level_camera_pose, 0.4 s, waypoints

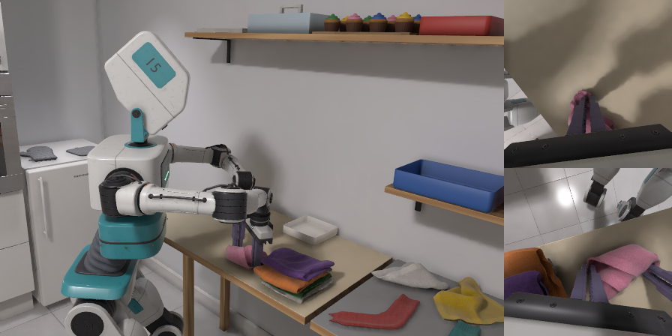R 43 719 1280, -2 100 6, -36 -6 93, 7. L -27 716 1414, -5 100 -2, 93 6 35, 9. Base. Camera 1514, 1 28 96, 100 -4 0
R511680570498600506464494593007 L493679604495600498593506535009 B500500500

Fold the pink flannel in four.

R510681570498600505464495593004 L493681603495600498593505535006
